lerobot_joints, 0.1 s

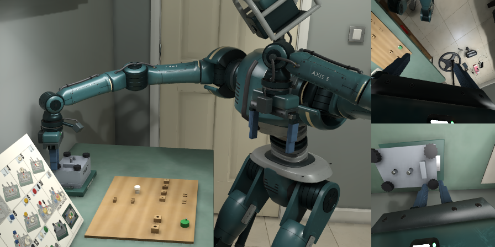R joints 88 31 -108 34 104 -78 32, 620 -387 98, 0 -1 -100, 50 87 -1, 27. L joints 109 67 -79 130 115 -106 68, 308 248 314, 0 0 -100, 0 100 0, 110. Torso joints 366. Base. Camera 1094 943 671, -58 -76 -30, -80 59 3
{"right_j1.pos": 87.8, "right_j2.pos": 31.1, "right_j3.pos": -108.0, "right_j4.pos": 33.9, "right_j5.pos": 104.3, "right_j6.pos": -77.9, "right_j7.pos": 31.7, "right_grip.pos": 25, "left_j1.pos": 109.1, "left_j2.pos": 66.7, "left_j3.pos": -79.3, "left_j4.pos": 129.9, "left_j5.pos": 114.8, "left_j6.pos": -106.1, "left_j7.pos": 67.6, "left_grip.pos": 100, "t1.pos": 366.1, "forward.pos": 0.0, "left.pos": 0.0, "turn_left.pos": 0.0}

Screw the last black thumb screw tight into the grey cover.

{"right_j1.pos": 88.1, "right_j2.pos": 30.3, "right_j3.pos": -109.1, "right_j4.pos": 33.5, "right_j5.pos": 105.2, "right_j6.pos": -77.7, "right_j7.pos": 0.9, "right_grip.pos": 34, "left_j1.pos": 109.1, "left_j2.pos": 66.7, "left_j3.pos": -79.3, "left_j4.pos": 130.0, "left_j5.pos": 114.7, "left_j6.pos": -106.1, "left_j7.pos": 67.6, "left_grip.pos": 100, "t1.pos": 366.4, "forward.pos": -0.1, "left.pos": -0.1, "turn_left.pos": 0.0}
